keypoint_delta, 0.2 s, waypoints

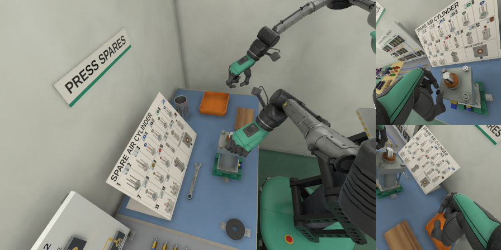R 172 499 657, 0 100 -1, -98 0 -18, 8, tips 17 30 106, 18 64 108, 6 44 74, -10 40 66, -21 39 60. L 129 542 355, -1 100 1, 94 0 33, 8, tips 17 -31 107, 18 -63 108, 7 -44 67, -9 -40 59, -22 -40 54. Base. Camera 729, -7 74 67, 100 10 0

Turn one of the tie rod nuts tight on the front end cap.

R500500500496501499505501501t500500500i500500500m500499500r500500500l500500499 L502501502492501505510501491t500500500i500500500m500500506r500501503l500501504 B500500500
